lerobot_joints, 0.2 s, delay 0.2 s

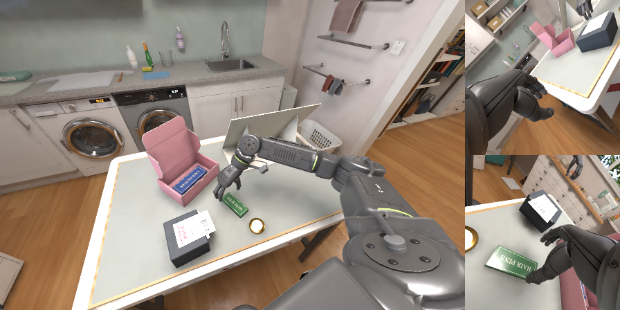R joints 50 56 -59 100 101 -71 -63, 455 -201 886, 0 0 -100, -8 100 0, 68, tips 12 -1 105, 20 80 105, 6 80 105, -8 34 56, -18 33 50. L joints 86 115 -107 132 108 -26 -38, 347 352 951, 21 -15 -97, -79 55 -26, 28, tips 12 -19 105, 18 -60 105, 3 -60 105, -10 -60 103, -23 -62 91. Torso joints 726. Base. Head -28 42. Camera 126 -39 1403, 66 -35 -67, -47 -88 0
{"right_j1.pos": 49.9, "right_j2.pos": 56.3, "right_j3.pos": -58.7, "right_j4.pos": 99.7, "right_j5.pos": 100.9, "right_j6.pos": -70.9, "right_j7.pos": -63.0, "right_grip.pos": 84, "right_thumb_x.pos": 12.3, "right_thumb_y.pos": -0.7, "right_thumb_z.pos": 104.7, "right_index_x.pos": 20.0, "right_index_y.pos": 79.7, "right_index_z.pos": 105.4, "right_middle_x.pos": 5.6, "right_middle_y.pos": 80.1, "right_middle_z.pos": 105.4, "right_ring_x.pos": -8.2, "right_ring_y.pos": 33.5, "right_ring_z.pos": 55.8, "right_little_x.pos": -17.8, "right_little_y.pos": 33.3, "right_little_z.pos": 49.7, "left_j1.pos": 86.3, "left_j2.pos": 115.0, "left_j3.pos": -107.1, "left_j4.pos": 131.5, "left_j5.pos": 108.0, "left_j6.pos": -26.1, "left_j7.pos": -38.4, "left_grip.pos": 35, "left_thumb_x.pos": 12.4, "left_thumb_y.pos": -18.9, "left_thumb_z.pos": 104.5, "left_index_x.pos": 18.2, "left_index_y.pos": -59.5, "left_index_z.pos": 105.1, "left_middle_x.pos": 3.0, "left_middle_y.pos": -59.6, "left_middle_z.pos": 105.2, "left_ring_x.pos": -10.5, "left_ring_y.pos": -59.6, "left_ring_z.pos": 102.6, "left_little_x.pos": -22.8, "left_little_y.pos": -61.8, "left_little_z.pos": 91.4, "t1.pos": 725.7, "forward.pos": 0.0, "left.pos": 0.0, "turn_left.pos": 0.0, "pan.pos": -28.0, "tilt.pos": 42.0}

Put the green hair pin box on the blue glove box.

{"right_j1.pos": 53.9, "right_j2.pos": 57.5, "right_j3.pos": -65.7, "right_j4.pos": 98.3, "right_j5.pos": 106.2, "right_j6.pos": -73.9, "right_j7.pos": -75.5, "right_grip.pos": 84, "right_thumb_x.pos": 12.2, "right_thumb_y.pos": -0.7, "right_thumb_z.pos": 104.7, "right_index_x.pos": 20.0, "right_index_y.pos": 80.1, "right_index_z.pos": 105.4, "right_middle_x.pos": 5.5, "right_middle_y.pos": 80.1, "right_middle_z.pos": 105.3, "right_ring_x.pos": -8.2, "right_ring_y.pos": 33.5, "right_ring_z.pos": 55.9, "right_little_x.pos": -17.6, "right_little_y.pos": 33.3, "right_little_z.pos": 49.7, "left_j1.pos": 86.3, "left_j2.pos": 115.0, "left_j3.pos": -107.2, "left_j4.pos": 131.5, "left_j5.pos": 108.0, "left_j6.pos": -26.1, "left_j7.pos": -38.5, "left_grip.pos": 34, "left_thumb_x.pos": 12.5, "left_thumb_y.pos": -18.5, "left_thumb_z.pos": 104.4, "left_index_x.pos": 18.2, "left_index_y.pos": -59.8, "left_index_z.pos": 105.0, "left_middle_x.pos": 3.0, "left_middle_y.pos": -59.7, "left_middle_z.pos": 105.1, "left_ring_x.pos": -10.5, "left_ring_y.pos": -59.6, "left_ring_z.pos": 102.6, "left_little_x.pos": -22.8, "left_little_y.pos": -61.7, "left_little_z.pos": 91.5, "t1.pos": 726.2, "forward.pos": 0.0, "left.pos": 0.1, "turn_left.pos": 0.0, "pan.pos": -27.9, "tilt.pos": 42.0}
